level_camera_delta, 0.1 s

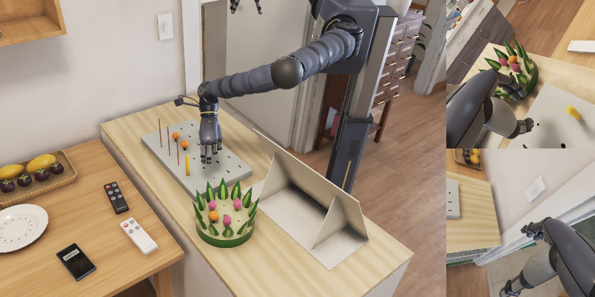R 109 504 1662, 0 100 0, -100 0 6, 96, tips 15 -12 123, 21 106 124, 4 106 125, -13 107 122, -28 104 102. L -49 815 1040, -1 100 1, -9 -1 100, 39, tips 15 -20 125, 24 -73 125, 7 -74 126, -9 -40 66, -21 -39 59. Base. Camera 959, 1 60 80, 100 -2 0

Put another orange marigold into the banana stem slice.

R500500500 L475496563500514500501t500499500i500501500m500500500r500500500l500499499 B500500500
